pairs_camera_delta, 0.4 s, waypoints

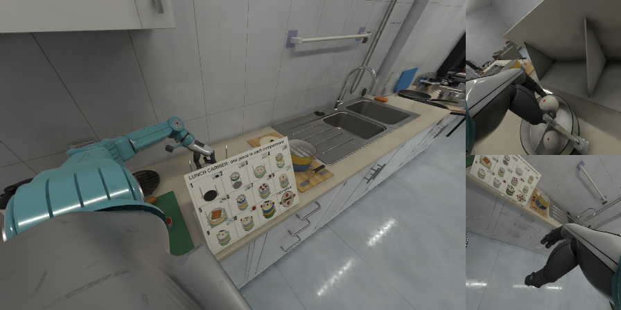R 566 297 120, 0 77 64, -11 -64 76, 78, tips 15 0 124, 24 93 126, 6 93 126. L -110 62 719, 10 88 47, -99 9 6, 20, tips 15 -21 124, 15 -69 125, 7 -43 68. Base. Head 49 40. Camera 629, 0 -77 -64

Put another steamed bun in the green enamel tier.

R: position x=+0 y=+0 z=+0 grip=+1 thumb thumb_x=+0 thumb_y=+0 thumb_z=+0 index index_x=+0 index_y=+0 index_z=+0 middle middle_x=+0 middle_y=+1 middle_z=+0 | L: position x=+0 y=+52 z=+43 rotation rx=+0.2 ry=-0.1 rz=-0.1 grip=-15 thumb thumb_x=+0 thumb_y=-4 thumb_z=-1 index index_x=+0 index_y=+3 index_z=-1 middle middle_x=+0 middle_y=+0 middle_z=+0 | base forward=+0 left=+0 turn_left=+0.0 | head pan=-0.1 tilt=+0.0
